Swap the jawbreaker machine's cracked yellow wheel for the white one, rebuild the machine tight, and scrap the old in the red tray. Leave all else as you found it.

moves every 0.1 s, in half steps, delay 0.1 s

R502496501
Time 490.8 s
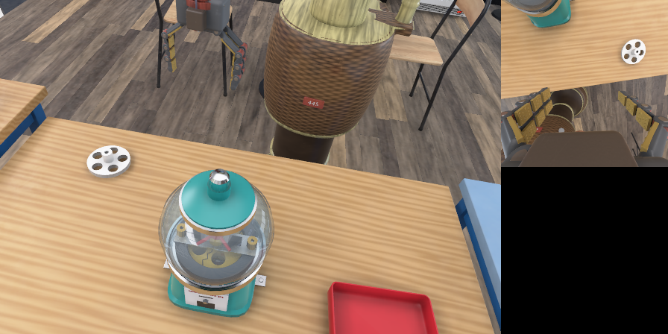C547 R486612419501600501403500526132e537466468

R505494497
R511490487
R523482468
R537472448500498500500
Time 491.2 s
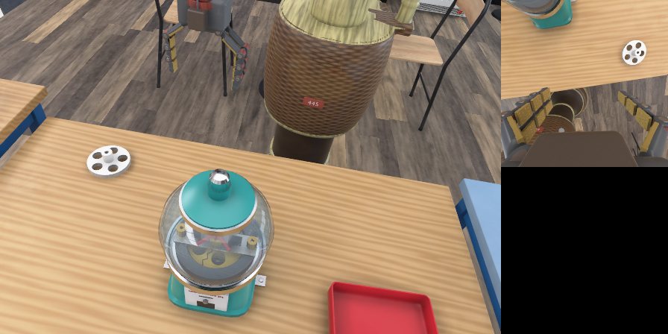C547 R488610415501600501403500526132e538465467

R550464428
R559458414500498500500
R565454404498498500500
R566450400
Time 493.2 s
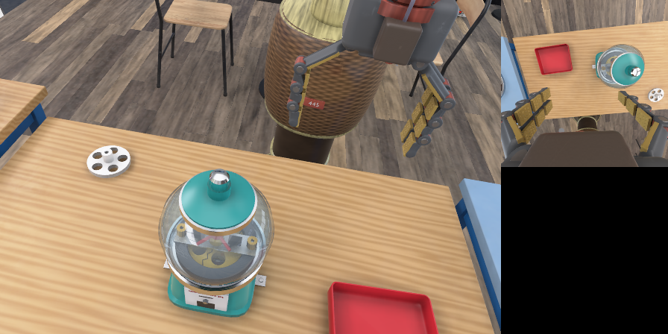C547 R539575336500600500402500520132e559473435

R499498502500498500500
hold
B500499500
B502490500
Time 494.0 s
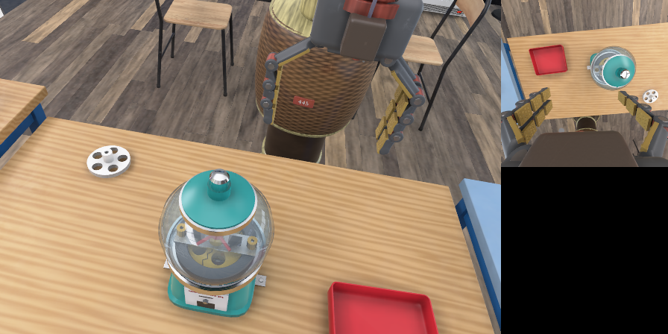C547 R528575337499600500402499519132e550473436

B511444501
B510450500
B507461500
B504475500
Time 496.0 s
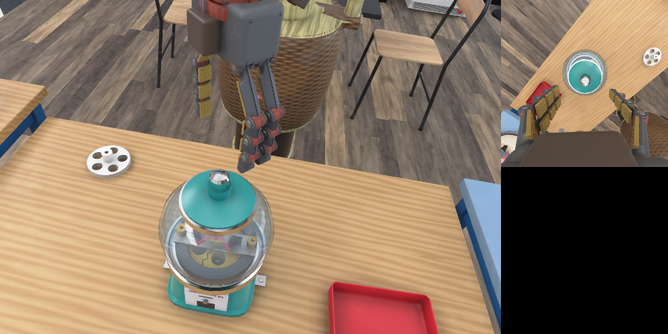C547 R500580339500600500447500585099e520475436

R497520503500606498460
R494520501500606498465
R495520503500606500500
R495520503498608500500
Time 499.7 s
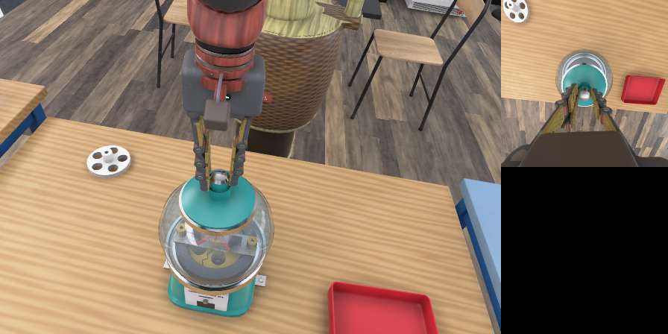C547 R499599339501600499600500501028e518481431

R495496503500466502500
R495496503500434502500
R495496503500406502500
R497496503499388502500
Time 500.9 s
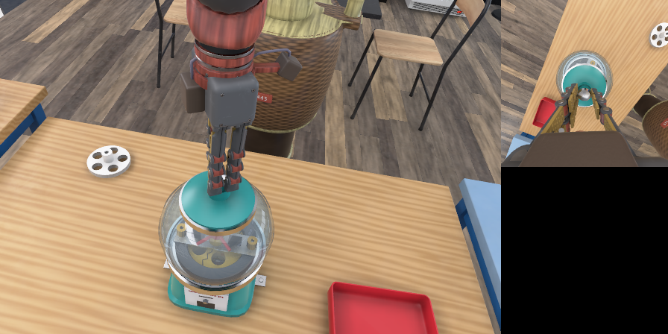C547 R498599338500600500444500583028e518482431

R498496507498380500500
R498496507500378500500
R496496507500378502500
R496496507500380502500
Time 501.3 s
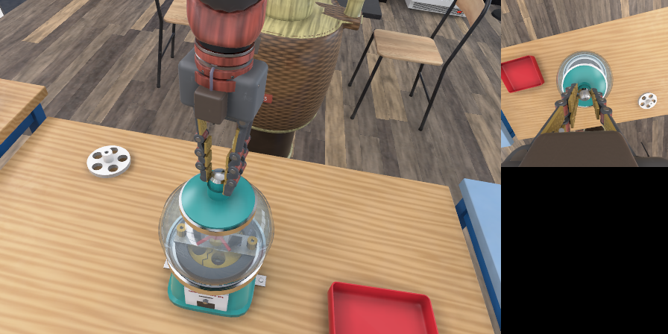C547 R498599338500600499400501510028e518481431

R496496507500380502500
R496496507501378504500
R496496507501378504500
R496496507501380504500
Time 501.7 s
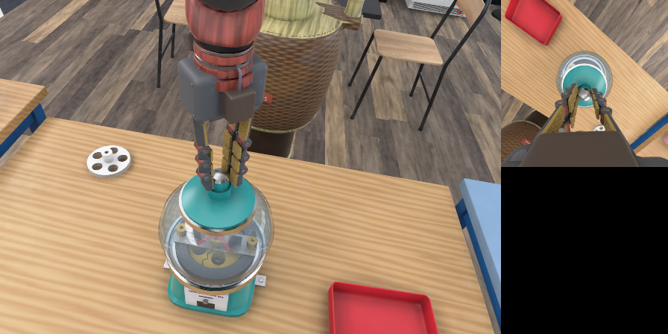C547 R499599338501600499429500430028e518481431

R495496505501380504500
R493496506499380504500
R493496506499380504500
R493496506499378502500
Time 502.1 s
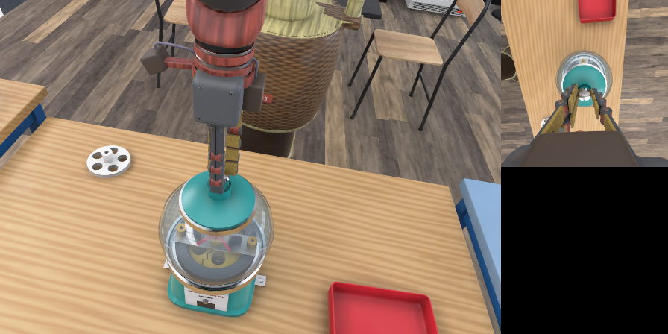C547 R499599338501600500507500400028e518482431

R493496506499378502500
R493496506499382502500
R495496505499396502500
R495496503499414502500
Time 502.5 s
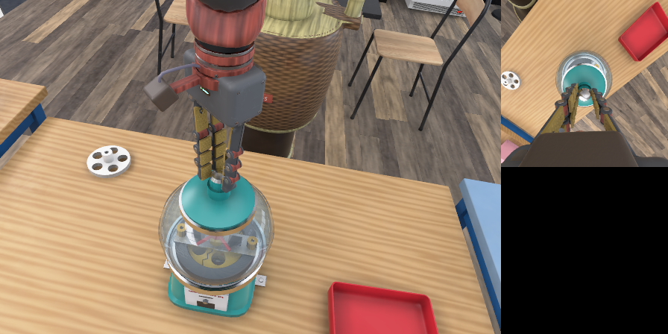C547 R499599338501600500578499438028e518482431

R495496503499448502500
hold
hold
hold
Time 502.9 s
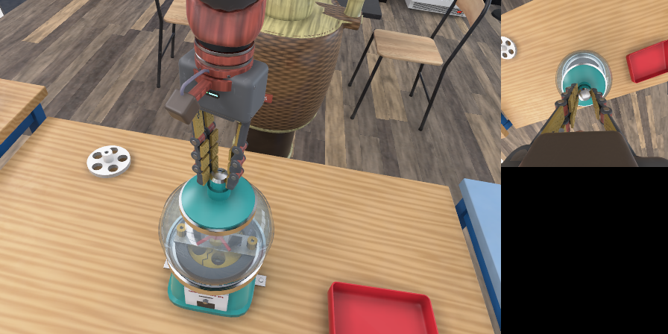C547 R499599338501600500590499457028e518482431

R499496502500500500500
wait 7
R499496502500500500510
hold
hold
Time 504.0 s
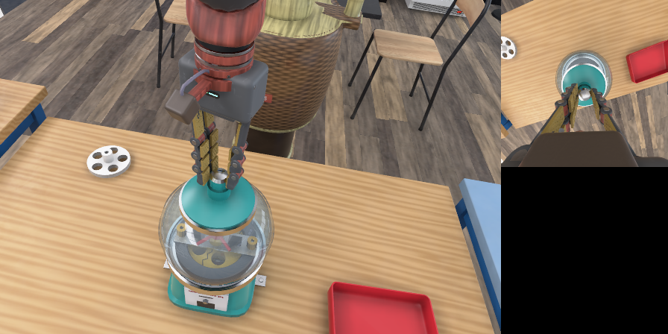C547 R499599338501600500590499457028e518482431

hold
hold
hold
hold
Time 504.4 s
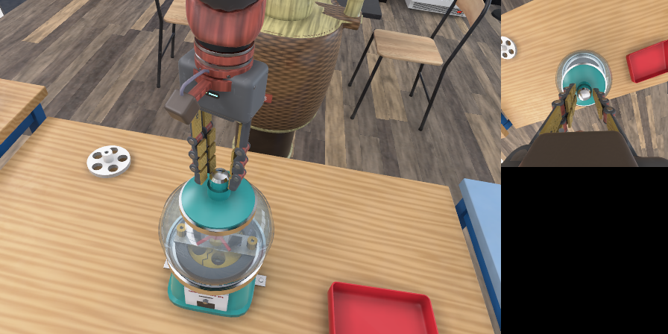C547 R499598338501600500590499457038e518482431

hold
R499498504500508500500
R497496505500536502500
R495496503500568500500
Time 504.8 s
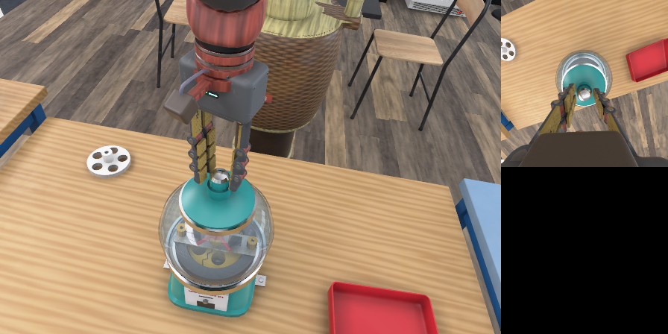C547 R498599339500600500585500448038e518482431

R497496503500596500500
R497498503500612498500
R499496502500618500500
R499496502500620500500
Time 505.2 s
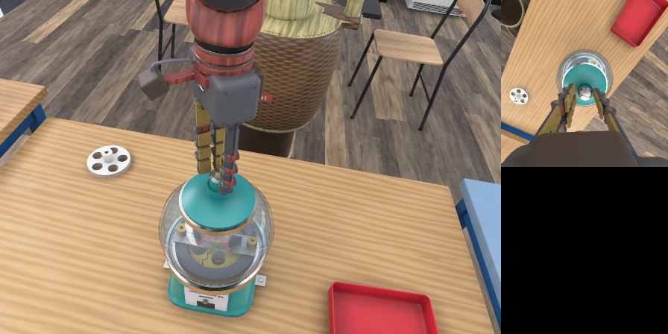C547 R498599339500600500525500403038e518482431

R499496502500620500500
R499498504500620498500
R499496504500620498500
R499496502500620498500
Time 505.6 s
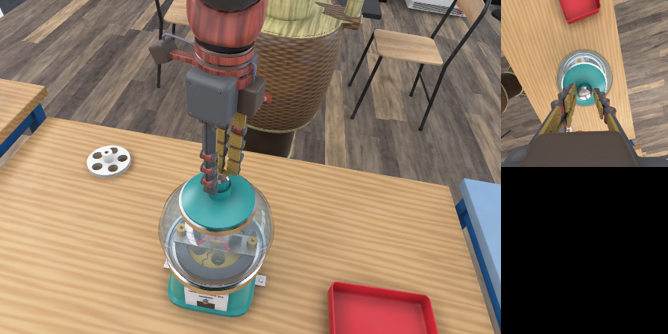C547 R498599339500600500442500419038e518482431

R499496502500620500500
R499498504500620500500
R499498504500618498500
R499496502500618498500
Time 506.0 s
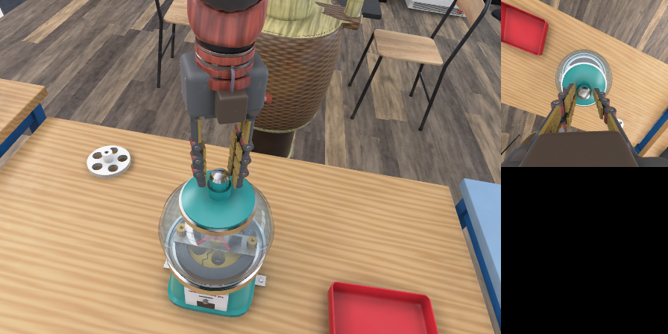C547 R498599339500600500400500492038e518482431

R499496502500620498500
R499496502500620500500
R499496504500620500500
R501496504500620498500
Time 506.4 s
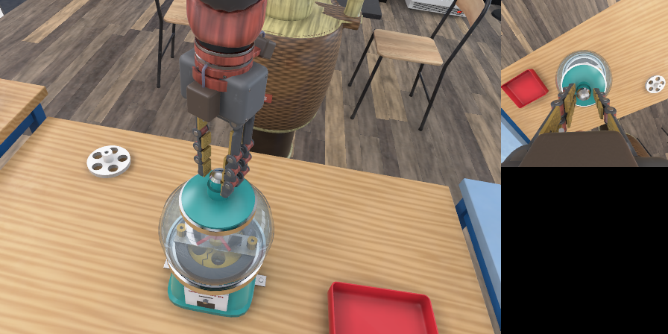C547 R498598339500600500430500571038e518482431

R501496504500620498500
R499496502500620498500
R499498502500620498500
R499498504500620498500
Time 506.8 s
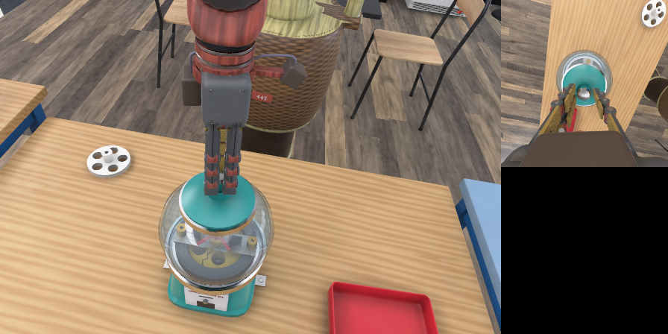C547 R498598339500600500509500600038e518482431

R499496504500620500500
R499496502500620500500
R500496502500620500500
R499498502498616499482
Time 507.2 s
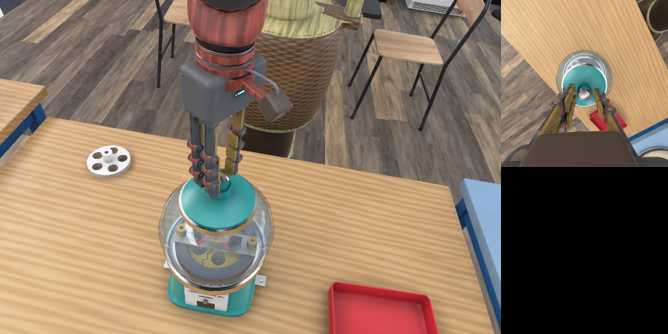C547 R498599339500600500582500557038e518482431

R499496502498602499500
R499496504500580500500
R499496502500546500500
R500498502500508500500
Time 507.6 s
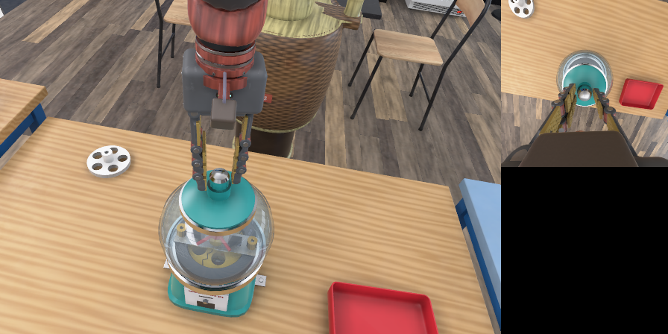C547 R498598339500600500600500502031e518482431

R499496502500466500500
R499496502500432500500
R499496502500404500500
R499496502500388502500
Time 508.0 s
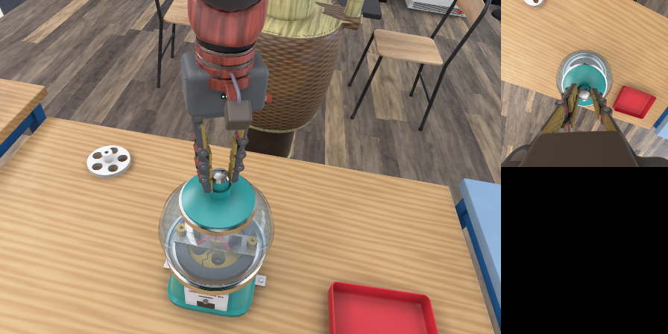C547 R498598339500600500590500543028e518482431

R499496502499380502500
R499496504498380500500
R499496504498380500500
R499496504499380502500
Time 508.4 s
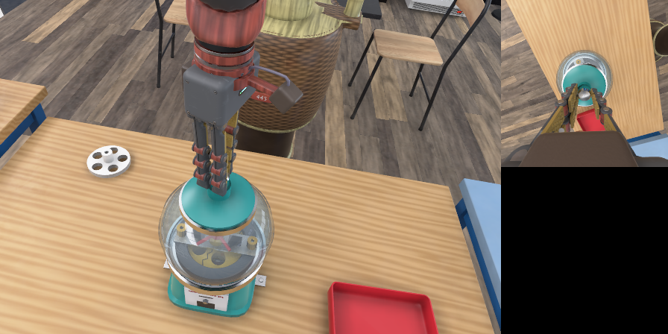C547 R498598338500600500525500597028e518482431

R499496504499380502500
R499496504498380500500
R499496506500380500500
R499496506500380500500
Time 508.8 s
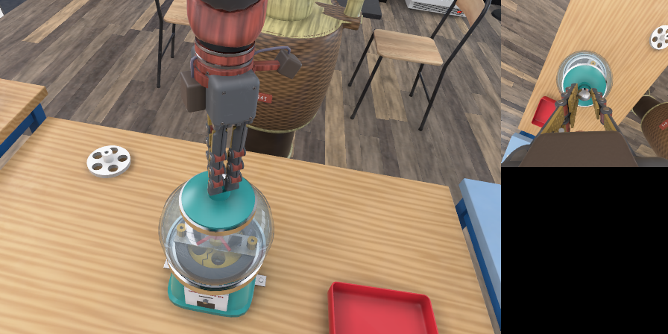C547 R498598338500600500442500581028e518482431

R499496506500380500500
R499496506500380502500
R499496506500380502500
R499496506500380502500
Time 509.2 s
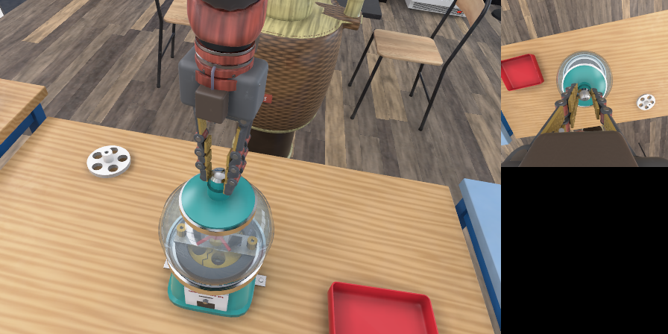C547 R498598338500600499400500508028e518482432

R498496507500380502500
R498496507500380502500
R498496507501380504500
R498496507501380504490
